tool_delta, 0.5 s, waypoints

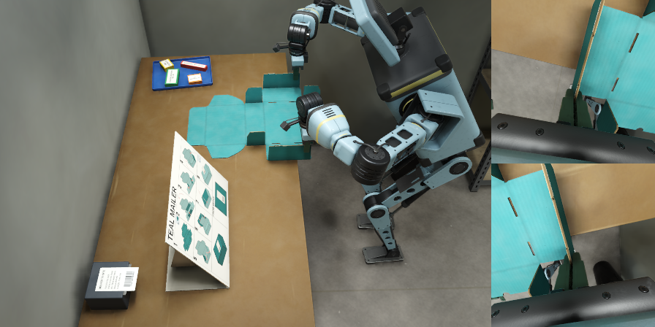R 165 1258 1650, 0 100 0, -2 0 100, 2. L 174 1258 1227, 1 100 0, -2 0 100, 2. Base. Camera 1323, -3 74 68, 100 4 0

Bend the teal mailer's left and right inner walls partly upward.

R533499442500500500498 L534564442499500500498 B500500500
